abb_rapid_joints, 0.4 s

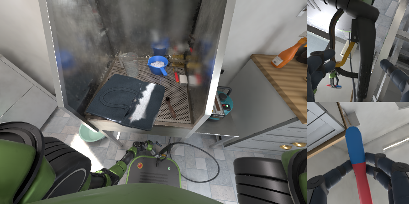R joints -78 -44 28 -50 -103 158, 158 -674 659, 61 -11 78, -24 92 32, 13, tips 0 -14 144, 12 17 146, -12 15 146. L joints -19 -12 60 91 -31 151, 276 -39 358, -22 -86 -47, 94 -6 -33, 77, tips 0 48 145, 12 -47 147, -12 -47 147. Torso joints 376. Base. Head 5 55. Camera 102 4 1371, 57 5 -82, 9 -100 0
T_ROB_R: MoveAbsJ [-78.2,-44.4,27.5,-50.2,-103.0,158.3], vmax, fine, tool0;
T_ROB_R: g_MoveTo 13.2;
T_ROB_R: Set_thumb [0.0,-14.2,144.1];
T_ROB_R: Set_index [11.5,17.0,145.9];
T_ROB_R: Set_middle [-11.5,15.0,146.0];
T_ROB_L: MoveAbsJ [-19.5,-11.7,59.6,91.1,-30.8,151.1], vmax, fine, tool0;
T_ROB_L: g_MoveTo 77.3;
T_ROB_L: Set_thumb [0.0,47.7,145.5];
T_ROB_L: Set_index [11.5,-46.7,146.7];
T_ROB_L: Set_middle [-11.5,-46.8,146.8];
Set_torso [375.7];
Set_base [0.0,0.0,0.0];
Set_head [4.9,55.0];

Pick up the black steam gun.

T_ROB_R: g_MoveTo 0.2;
T_ROB_R: Set_thumb [0.0,3.3,136.6];
T_ROB_R: Set_index [11.5,-0.9,138.0];
T_ROB_R: Set_middle [-11.5,1.0,140.0];
T_ROB_L: MoveAbsJ [-22.6,-6.8,49.2,103.7,-31.9,141.2], vmax, fine, tool0;
T_ROB_L: g_MoveTo 78.1;
T_ROB_L: Set_thumb [0.0,48.0,145.5];
T_ROB_L: Set_index [11.5,-47.0,146.7];
T_ROB_L: Set_middle [-11.5,-46.5,146.7];
Set_base [0.0,-0.1,0.0];
Set_head [4.8,55.0];
